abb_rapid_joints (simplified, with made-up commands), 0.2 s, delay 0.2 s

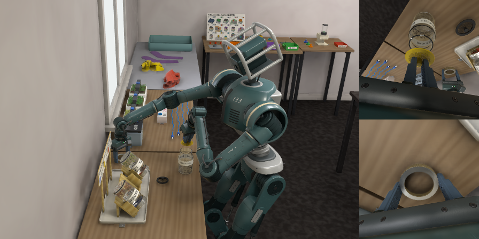R joints 68 26 -84 37 -99 73 -113, 600 -313 15, 0 0 -100, 83 56 -1, 73. L joints 50 3 -67 119 49 -99 20, 293 -115 193, 11 -41 -90, 97 25 0, 12. Torso joints 427. Base. Camera 848 1614 1193, -26 -86 -44, -96 27 2
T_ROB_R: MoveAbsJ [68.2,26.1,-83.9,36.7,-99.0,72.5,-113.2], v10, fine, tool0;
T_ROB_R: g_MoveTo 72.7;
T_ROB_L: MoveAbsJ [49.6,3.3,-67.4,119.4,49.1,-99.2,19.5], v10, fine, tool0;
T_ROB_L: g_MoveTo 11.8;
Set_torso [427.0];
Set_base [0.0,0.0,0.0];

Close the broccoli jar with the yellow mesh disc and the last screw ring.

T_ROB_R: MoveAbsJ [68.1,26.0,-83.9,36.6,-99.1,72.4,-113.3], v10, fine, tool0;
T_ROB_R: g_MoveTo 61.8;
T_ROB_L: MoveAbsJ [48.9,3.8,-68.0,119.2,48.4,-97.7,18.6], v20, fine, tool0;
T_ROB_L: g_MoveTo 10.1;
Set_base [-0.2,0.1,0.0];
